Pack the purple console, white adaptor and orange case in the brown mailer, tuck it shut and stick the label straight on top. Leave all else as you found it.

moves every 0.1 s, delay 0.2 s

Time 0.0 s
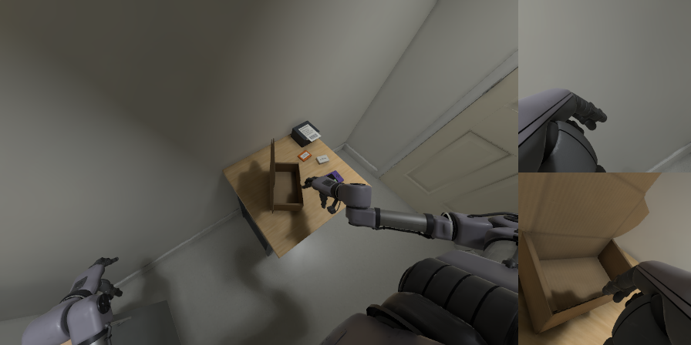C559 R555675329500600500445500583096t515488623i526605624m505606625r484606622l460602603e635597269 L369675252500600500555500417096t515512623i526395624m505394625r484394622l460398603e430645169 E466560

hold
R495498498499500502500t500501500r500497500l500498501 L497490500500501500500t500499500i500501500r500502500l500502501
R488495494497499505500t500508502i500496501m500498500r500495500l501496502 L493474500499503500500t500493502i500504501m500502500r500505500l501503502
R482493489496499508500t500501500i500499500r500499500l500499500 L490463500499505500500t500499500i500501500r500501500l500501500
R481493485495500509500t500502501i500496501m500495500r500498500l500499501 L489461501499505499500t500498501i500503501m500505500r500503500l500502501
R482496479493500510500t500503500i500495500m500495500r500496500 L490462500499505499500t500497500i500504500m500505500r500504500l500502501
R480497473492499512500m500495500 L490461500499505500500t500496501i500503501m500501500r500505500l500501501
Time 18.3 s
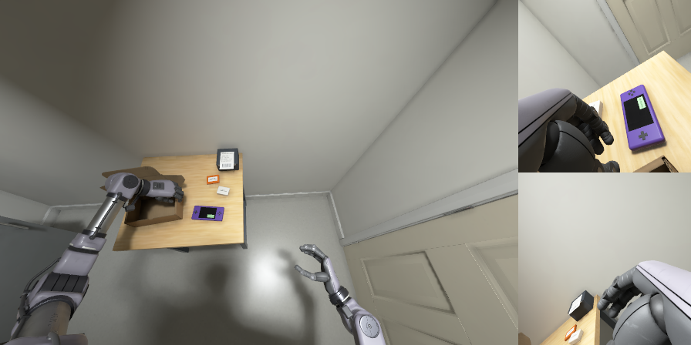C559 R532670266409517537537500593050t515514624i523579626m505580625r486580622l465580609e562636148 L400684326499600500405500469023t515469623i523430625m505433625r487433622l468433609e373625241 E512560

L512498498500487500500i500496501r500497500
L512499498500486500500t500507500i501494500m500494500r499494500l499494500
L512500498500486500500t500504500i500497500m500497500r500497500l499497500
L512500498500487500500t500506500i500495500m500495500r500495500l499495500
L512501498501487500500t500504500m500497500l499497500
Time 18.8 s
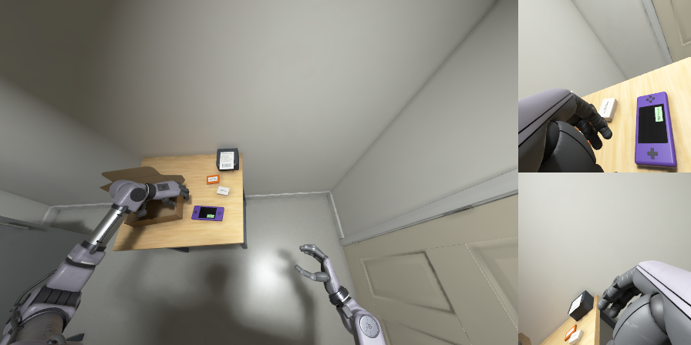C559 R532670266409517537537500593050t515514624i523579626m505580625r486580622l465580609e562636148 L406683324500600500416500446041t515479624i523422625m505425625r487426622l466425609e372626234 E512560

L512502498501487500500t500506500i501494500m500495500r499494500l499495500
L512503497500486500500t500503500i500497500m500497500r500497500l500498500
L512503498500486500500t500505500i500495500m500495500r500495500l499496500
L512504498500487500500t500503500i500497500m500497500r500497500
L512505498500487500500t500506500i500495500m500495500r500495500l499494500
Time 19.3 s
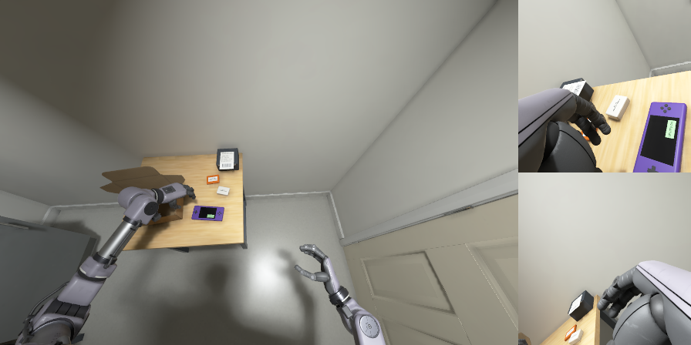C559 R532670266409517537537500593050t515514624i523579626m505580625r486580622l465580609e562636148 L413684323500600500433500426053t515486624i524415625m505419625r486420622l465420609e378633228 E512560

L513505498500487500500t500503500i500498500m500497500r500497500l499497500
L512506498500487500500t500505500i500495500m500495500r500495500l499496500
L512507498500486500500t500503500i500497500m500497500r500497500
L512508498500487500500t500506500i501495500m500495500r500495500
L513508498500487500500t500503500i500498500m500497500r500497500l500499500
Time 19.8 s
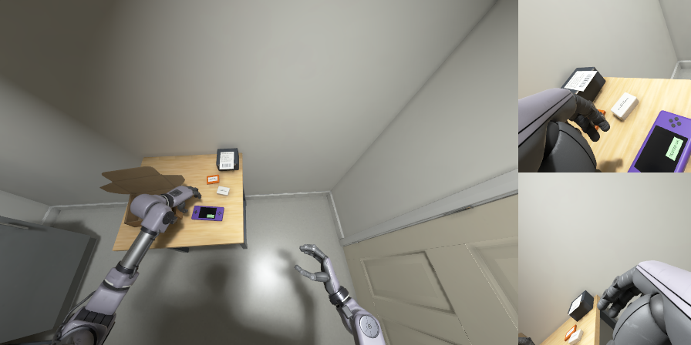C559 R532670266409517537537500593050t515514624i523579626m505580625r486580622l465580609e562636148 L419687322500600500454500411067t515492624i525409625m505413625r486413622l464413609e392643222 E512560

L513509498500486501500t500505500i500495500m500495500r500495500l499496499
L512510497500487501500t500503500i500497500m500497500r500497500l499497500
L512511497500487500500t500506500i501495500m500495500r500495500l499495498
L512512498500486500500t500503500i500497500m500497500r500497500
L512513498500486500500t500505500i500495500m500495500r500495500l499495498
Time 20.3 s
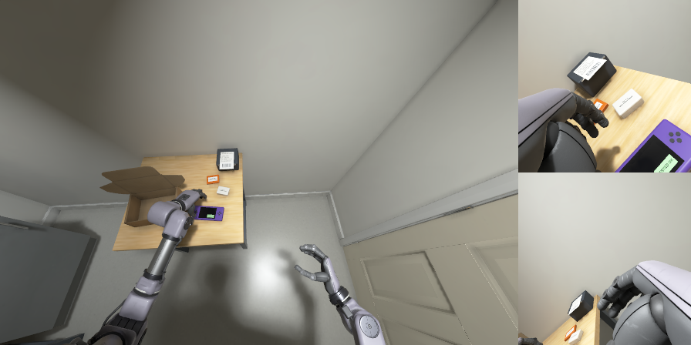C559 R532670266409517537537500593050t515514624i523579626m505580625r486580622l465580609e562636148 L426692321500600500477500403079t515499624i525402625m505407625r485407622l463409608e410650217 E512560

L511511498500489501500t500507500i501494499m500493500r499493500l499494497
L506507499500494501500l499493497
Li500499500m500497500
Li500501500l499496498
hold
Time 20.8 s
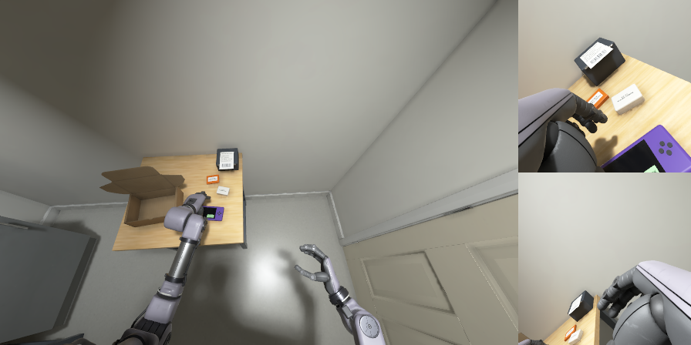C559 R532670266409517537537500593050t515514624i523579626m505580625r486580622l465580609e562636148 L430697320500600500494500400095t514508624i526396625m505399625r484399622l461403606e422653216 E512560

L500505500i500502500
L500519500
L501531500t501497500i500503500m500502500r500501499l500499500
L501531499t501495501i500503501m500501500r500502499
L500525500t501500500i500501500r500502500l500501500
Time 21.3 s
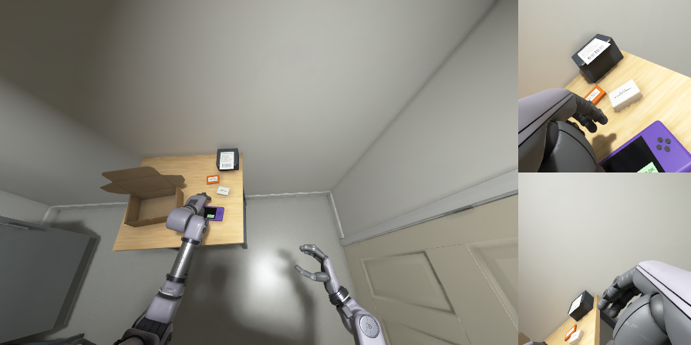C559 R532670266409517537537500593050t515514624i523579626m505580625r486580622l465580609e562636148 L431704320500600500493500400093t515507624i525399625m505399625r484399622l461403606e423653216 E512560

L499520500t500498500i500504500m500503500r500502500l501504502
L500514500t500495500i499507500m500507500r500505500l501506503
L501507500t500491500i499509500m500509500r501508500l501507503
Lt500490500i499510500m500510500r501510500l501507502
Lt500491500i500504500m500505500r500505500l501503501
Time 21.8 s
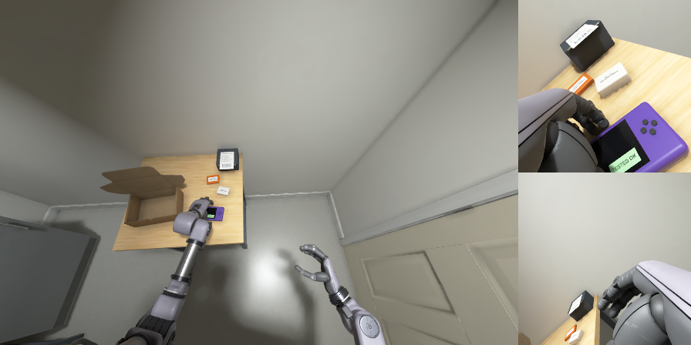C559 R532670266409517537537500593050t515514624i523579626m505580625r486580622l465580609e562636148 L431714320500600500493500400077t515499625i525408626m505406625r485406621l463409608e425653216 E512560

Lt500503500i500499500m500505500r500505500l501504500
Lt500498500i500502500m500501500r501506500l501504500
Lt500486500i499508500m500503500
Lt501475498i499513499m500505499r500503500
Lt501473497i499513499m500507499r500504500
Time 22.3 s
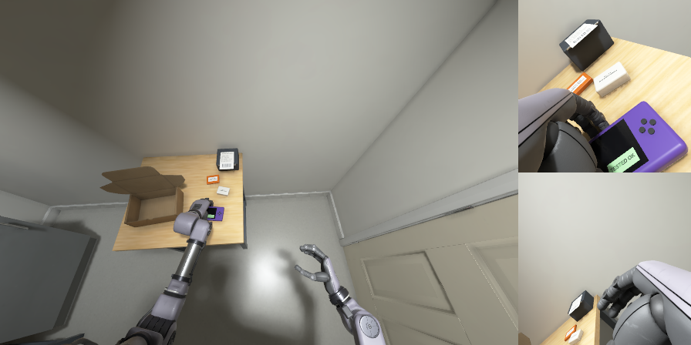C559 R532670266409517537537500593050t515514624i523579626m505580625r486580622l465580609e562636148 L431714320500600500493500400068t515496625i524413625m505412625r486414622l464417610e425653216 E512560

Lt501473497i499514499m500508499
Li499515499l500501500
L500496500
L500485500
L498472501
L495459501500499500500
L490451502500498500500
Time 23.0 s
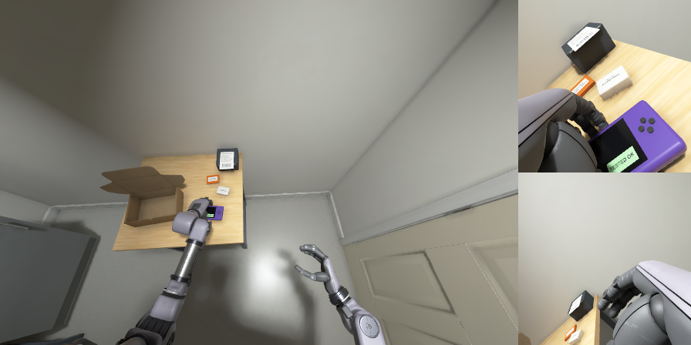C559 R532670266409517537537500593050t515514624i523579626m505580625r486580622l465580609e562636148 L430706320500600500494500400066t515494625i524413625m505413625r486413622l465418610e424653216 E512560

L483451502500497500500
L476456502500496500500
L469457503500495500500
L465459504500494500500
L461462504500494500500
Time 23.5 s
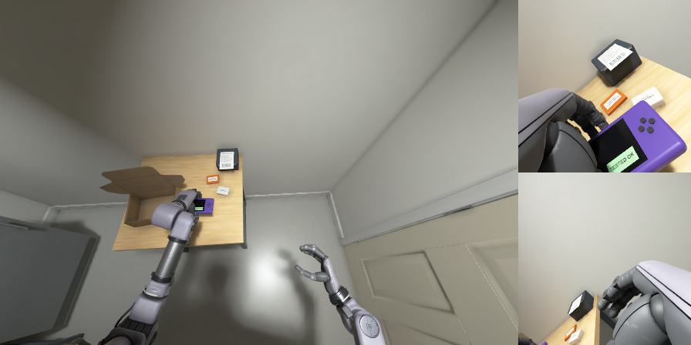C559 R532670266409517537537500593050t515514624i523579626m505580625r486580622l465580609e562636148 L420683321500600500500500400066t515495625i524413625m505413625r486413622l465418610e407649218 E512560

L457469504500493500500
L453478504499492500500
L450487505500492500500
L449500505500492500500
L452512504500492500500
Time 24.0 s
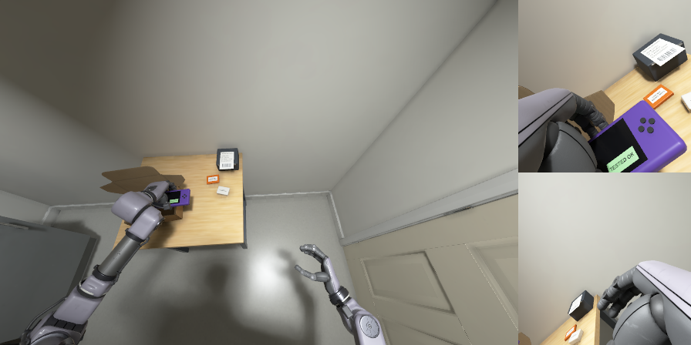C559 R532670266409517537537500593050t515514624i523579626m505580625r486580622l465580609e562636148 L394669324500600500515500401066t515494625i524413625m505413625r486413622l465418610e369625222 E512560

L455523504500492500500
L459531504500492501500
L464536503501494501500
L472534502501495500500
L484521501
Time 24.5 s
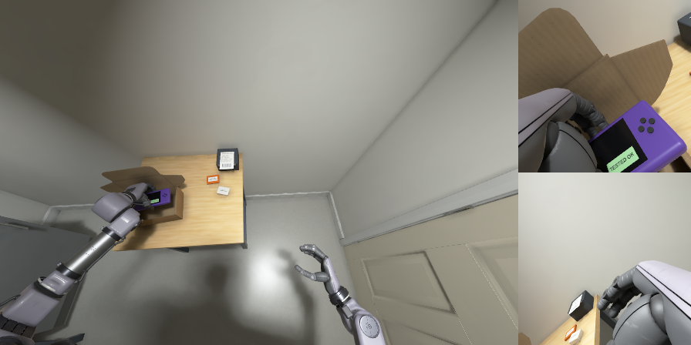C559 R532670266409517537537500593050t515514624i523579626m505580625r486580622l465580609e562636148 L371684325500600500528500404066t515495625i524413625m505413625r486413622l465418610e364618222 E512560

hold
L500500501500500501500
hold
hold
L498503500500507501500
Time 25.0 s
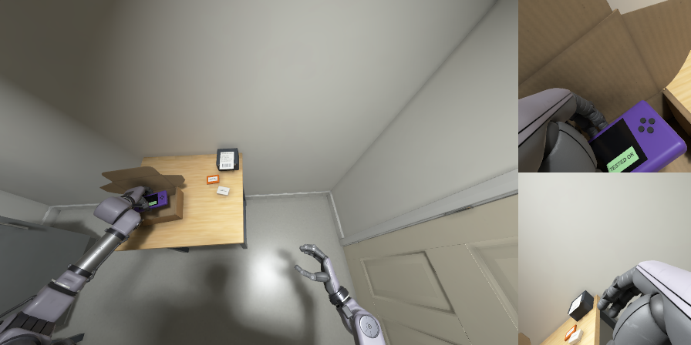C559 R532670266409517537537500593050t515514624i523579626m505580625r486580622l465580609e562636148 L369688326500600500530500405066t515495625i524413625m505413625r486413622l465418610e367622222 E512560

L497509500500513500500
L497524500500510500500
L499539500
L502545500
L501544500
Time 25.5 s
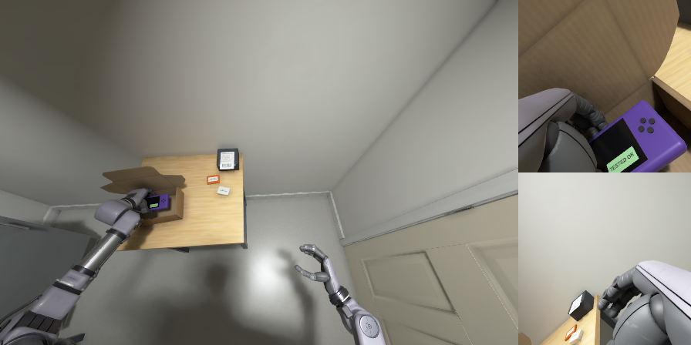C559 R532670266409517537538500593050t515514624i523579626m505580625r486580622l465580609e562636148 L368701326500600500517500401066t515495625i524413625m505413625r486413622l465418610e372627223 E512560

L500531500
L500518500
L499508500
hold
hold
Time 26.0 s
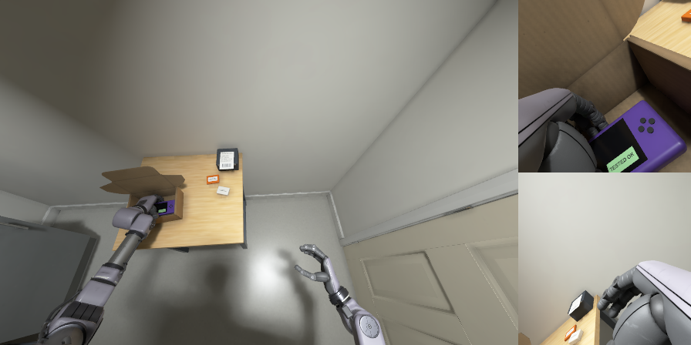C559 R532670266409517537537500593050t515514624i523579626m505580625r486580622l465580609e562636148 L368713326500600500517500401066t515495625i524413625m505413625r486413622l465418610e383637226 E512560

hold
L500500500t501480499i499511500m500506500r500504500
Lt500493500i500504500m500502500r500501500
Lt500501500i500499500m500499500r500499500
Ll500499500
Li500499500m500499500r500499500l500498500
Lt501500500i500499500m500499500r500499500
Lt500502500i500497500m500497500r500497500l500499500
Ll500498500
Ll499498500
L500497500t500503500i500497500m500497500r500496500l499494499
L500493500t500501500i500498500m500498500r500497500l499494499
L500485500t500503500i500496500m500496500r500495500l498493498
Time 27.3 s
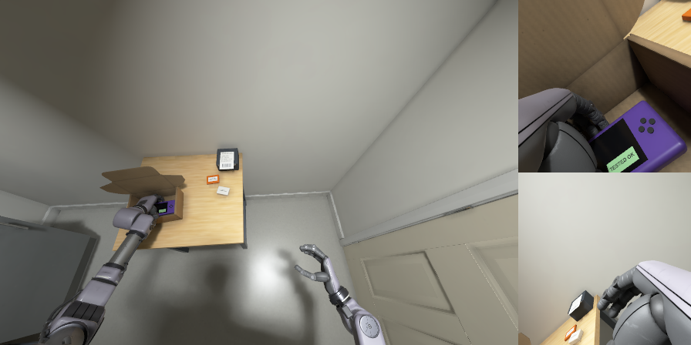C559 R532670266409517537537500593050t515514624i523579626m505580625r486580622l465580609e562636148 L368713326500600500517500402075t515499624i525409625m505409625r485409622l464414609e382636226 E512560

L500475500
L499463500
L501453499m500499500
L510452495500502500500
L520460489500503499500t500498500i500501500m500501500r500502500
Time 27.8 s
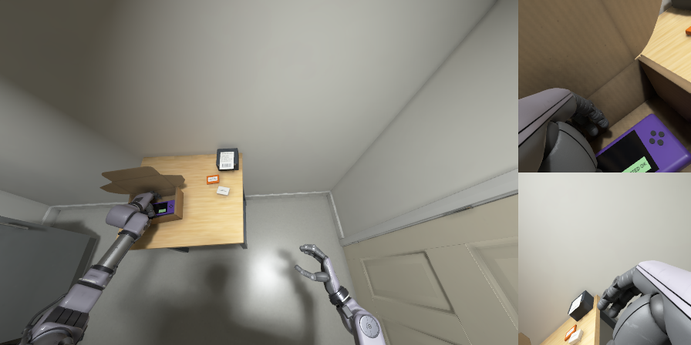C559 R532670266409517537537500593050t515514624i523579626m505580625r486580622l465580609e562636148 L368696325499600500517500402083t515503624i525404625m505404625r485403622l462405607e371626222 E512560

L532467486500505499500t500496501i500503501l500501500
L541472486499506499500t500499500i500501500r500501500l500499500
L546478490499507499500l500501500
L548484496500507500500i500500499m500502500r500502500l501503501
L551490503500507500500m500501500r500503500
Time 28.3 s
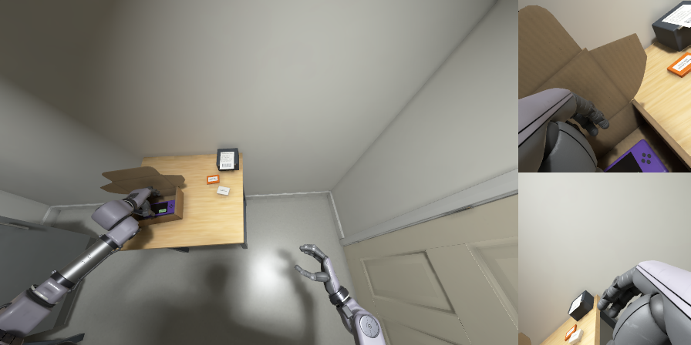C559 R532670266409517537537500593050t515514624i523579626m505580625r486580622l465580609e562636148 L386679319500600500508500400080t515501625i525406625m505405625r485405622l462406607e361613219 E512560

L552496509500507499500t500492501i500504501m500502500
L552502515500507499500t500499500i500502501
L549507518500507500500t500497500i500503500m500504500r500502500l500501501
L547512521500506500500t500498500i500502500m500501500r500502500l500502501
L545515525500506500500t500488500i500507500m500503500r500502500
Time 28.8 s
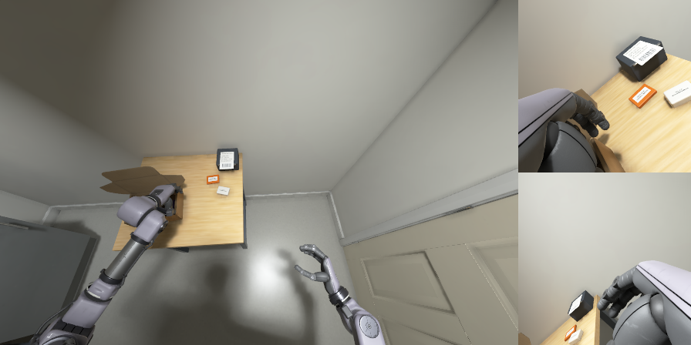C559 R532670266409517537538500593050t515514624i523579626m505580625r486580622l465580609e562636148 L411677323500600501497501400075t515498625i525409626m505407625r485408622l463409608e393643222 E512560

L542517526500505500500t500500499i500501500m500501500
L540519527500505500500t500498500i500502500m500503500r500502500l500502501
L538521528500505500500t500503500i500499500
L537523530500504500500
L535524531500504500500t500498500i500501500r500501500
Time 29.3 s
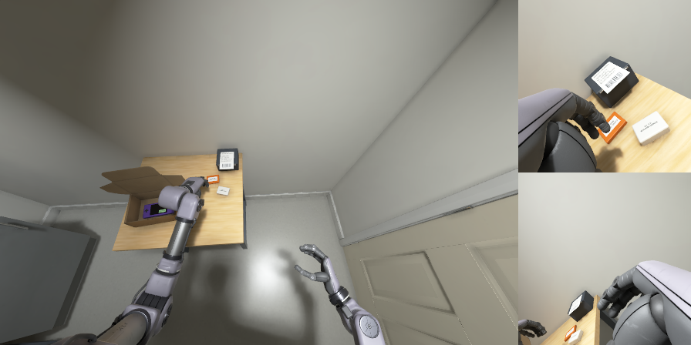C559 R532670266409517537538500593050t515514624i523579626m505580625r486580622l465580609e562636148 L436687339500600500485500401066t515493625i524413626m505411625r485411622l463412609e427652236 E512560

L532523529501503500500t500493500i500503500m500501500r500501500
L519514518501502500500t500501500i500499500
L505505505i500499500
hold
L499501499
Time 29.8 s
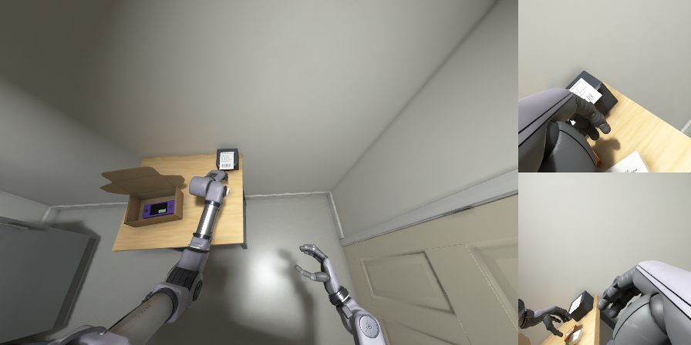C559 R532670266409517537538500593050t515514624i523579626m505580625r486580622l465580609e562636148 L449696350500600500480500402063t515491625i524413626m505412625r486412622l463412609e439650246 E512560

L500503500
L500516499
L499530498500501500500m500502500r500502500l500501500
L499532498i500499500m500501500r500503500l501503500
L500526500t500496500i500501500m500501500r500505500l501505500
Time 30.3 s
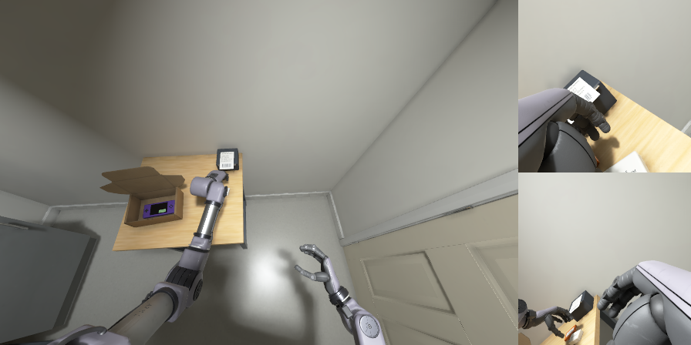C559 R532670266409517537537500593050t515514624i523579626m505580625r486580622l465580609e562636148 L449703350500600500480500402066t515494625i524413626m505413625r486413622l464413610e439650246 E512560

L500520501t500500499i500500499m500501500r500501500l500500499
L500516500t500497500i500504500m500505500r500503500l500501500
L500509500t500495500i499506500m500508500r501506500l501504500
Lt500491500i499509500m500510500r501509500l502508500
Lt500490500i499510500m500511500r501510500l502510500
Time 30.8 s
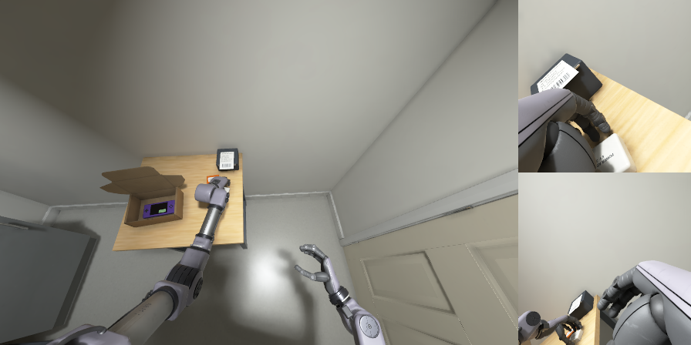C559 R532670266409517537537500593050t515514624i523579626m505580625r486580622l465580609e562636148 L449713350500600500479500402058t515490625i524416626m505418625r486418622l465418610e439649247 E512560

L500499500t500489500i499510500m500505500r500505500l501504500
Lt500497500i500505500m500505500r500504500l501504500
Lt500500499i500501500m500502500r500504500l501504500
Lt500493499i500503499m500503499r500506500l501505500
Lt501485497i499507498m500504498r500502500
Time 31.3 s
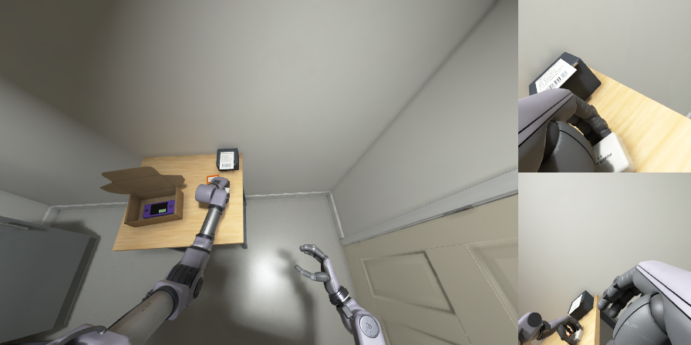C559 R532670266409517537537500593050t515514624i523579626m505580625r486580622l465580609e562636148 L449713350500600500479500402041t515483625i523426626m505427626r487427622l466427609e439649247 E512560

Lt501481496i499508498r500502499
Lt501482497m500504499r500503499l500501500
L500498500t501482497i499509499m500506499r500503499l500502500
L500488500
L499477500
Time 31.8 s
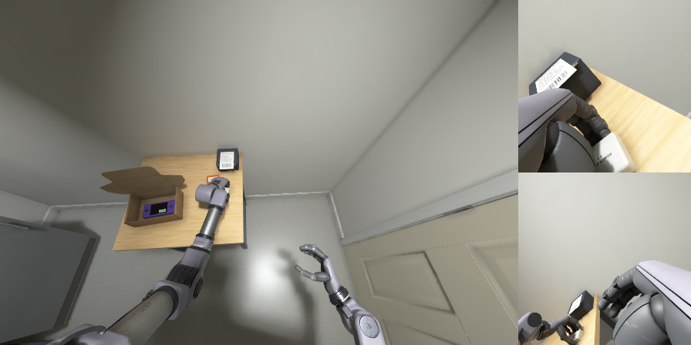C559 R532670266409517537537500593050t515514624i523579626m505580625r486580622l465580609e562636148 L449713350500600500479500402039t515481624i523427625m505427625r487428622l467431609e439649247 E512560

L496466497
L491460493500499500500
L481465486500497500500
L471472479500496501500
L464477474499495500500
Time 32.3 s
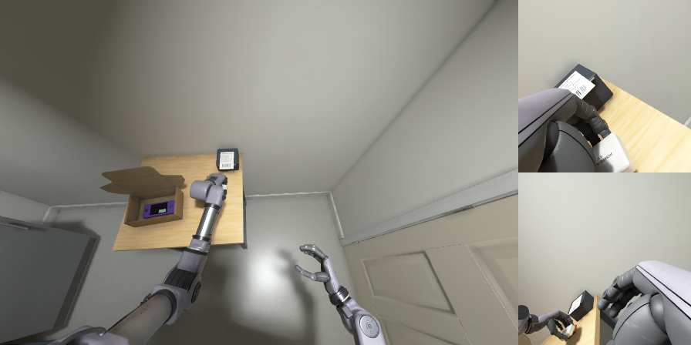C559 R532670266409517537537500593050t515514624i523579626m505580625r486580622l465580609e562636148 L446697348501600501481501402039t515482624i523427626m505428626r487428622l468432609e436651242 E512560

L460480474499494500500
L459482477500494500500
L457483478500494500500
L456486479499493500500
L454489481499493500500
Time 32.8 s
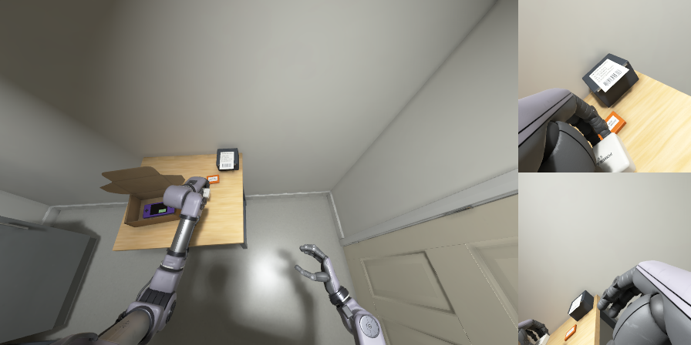C559 R532670266409517537537500593050t515514624i523579626m505580625r486580622l465580609e562636148 L426686335500600501491501400039t515482624i523427626m505428626r487428622l468432609e413651229 E512560

L452493485500492500500
L450496489500492500500
L451501494500492500500
L451506498500492500500
L451512503500491500500
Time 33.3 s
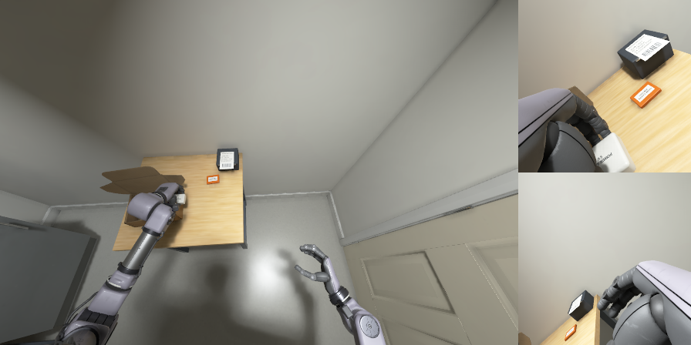C559 R532670266409517537537500593050t515514624i523579626m505580625r486580622l465580609e562636148 L398682326500600500507500400039t515482624i523427626m505428626r487428622l468432609e381636222 E512560

L456515506500492500500
L473510505500495501500
L492503502t500483496
hold
hold
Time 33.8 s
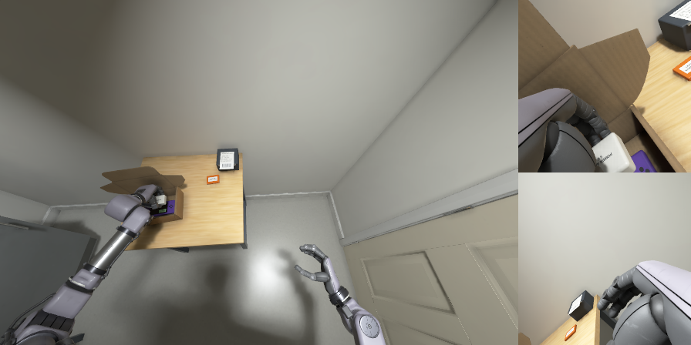C559 R532670266409517537537500593050t515514624i523579626m505580625r486580622l465580609e562636148 L380687328500600500518500402039t515482624i523427626m505428626r487428622l468432609e372628223 E512560

L501519500
L501537500
L503542499
L501537500
L499527500
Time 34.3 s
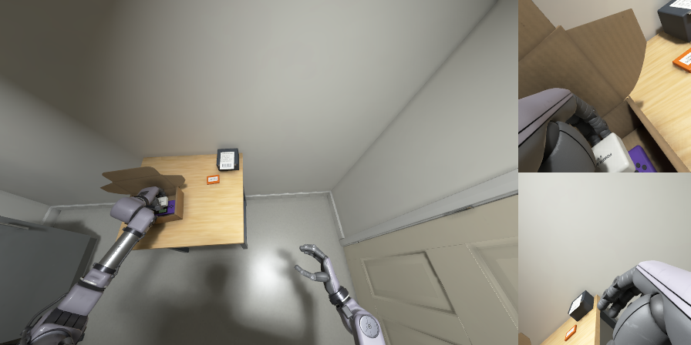C559 R532670266409517537537500593050t515514624i523579626m505580625r486580622l465580609e562636148 L380699328500600500517500402039t515482624i523428625m505428626r487428622l468432609e381636223 E512560

L500516500
L500507500
hold
hold
hold
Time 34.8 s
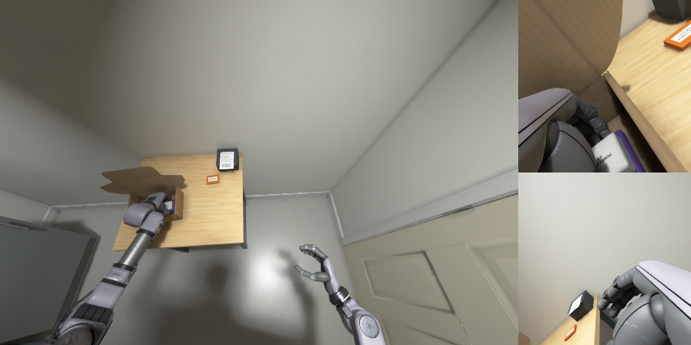C559 R532670266409517537537500593050t515514624i523579626m505580625r486580622l465580609e562636148 L380708328500600500517500402039t515482624i523428625m505428626r487428622l468432609e387640224 E512560

Lt501487498i500506499m500504499r500502500
Lt500496500i500502500m500501500r500501500
Lt500501500i500499500m500499500r500499500
Ll500499500
Li500499500m500499500r500499500l500498500
Lt500501500i500499500m500499500r500499500
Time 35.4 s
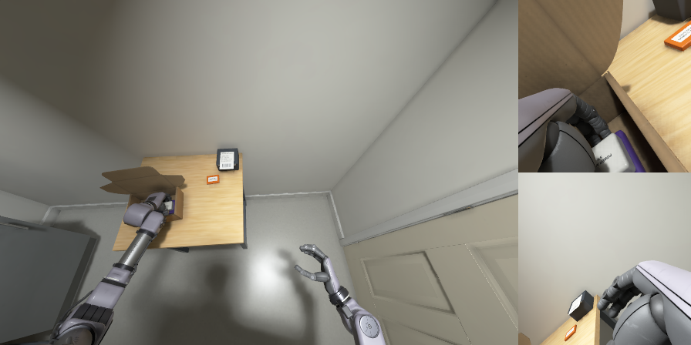C559 R532670266409517537537500593050t515514624i523579626m505580625r486580622l465580609e562636148 L380708328500600500518500402042t515484624i523426626m505427626r487427622l468432609e387640224 E512560

Lt500503500i500497500m500497500r500497500l499496500
hold
Lt500501500i500497500m500497500r500496500l499496500
Lt500498500l499495500
Lt500499500i500498500m500498500r500497500l499493500
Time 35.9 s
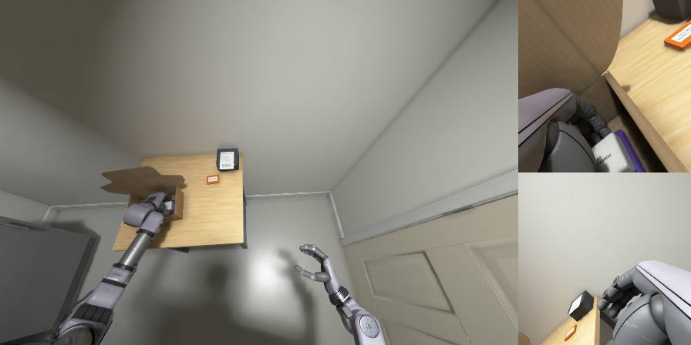C559 R532670266409517537537500593050t515514624i523579626m505580625r486580622l465580609e562636148 L380708328499600500518500402048t515486624i523423626m505423626r487423622l466427610e387640224 E512560

L500497500t500501500i500497500m500497499r500497500l499493500
L500492500t500501500i500499499m500499499r500499500l499497500
L500481500t500503500i500497500m500496500r500497500l499496500
L501470500m500497500
L505460499501499500500
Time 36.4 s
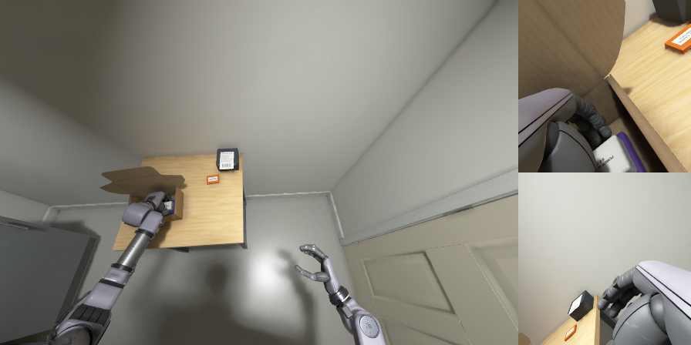C559 R532670266409517537537500593050t515514624i523579626m505580625r486580622l465580609e562636148 L381702328499600500518500402053t515487624i524419625m505419625r486419622l465418610e384638224 E512560

L513458497503497500500i500499500
L528464495505495499500t500502500i500498500m500498500r500498500l500499500
L542471494507495497500i500498500
L549475495507498495500l500499500
L549477497506503493500t501502500i500499500m500499500r500499500l500499500
